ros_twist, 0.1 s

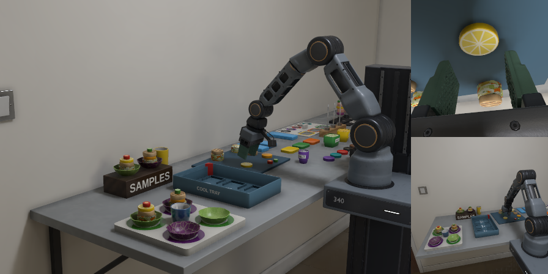R 42 -493 63, 0 -30 -95, 100 0 0, 53. Base. Camera 1761 632 609, -77 -59 -23, -61 79 1

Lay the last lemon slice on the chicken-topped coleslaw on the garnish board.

twist: {linear: {x: 0.006, y: 0.077, z: -0.008}, angular: {x: 0.00, y: 0.00, z: 0.00}}
gripper: {position: 0.053}
cmd_vel: {linear: {x: 0.000, y: 0.000}, angular: {z: 0.00}}
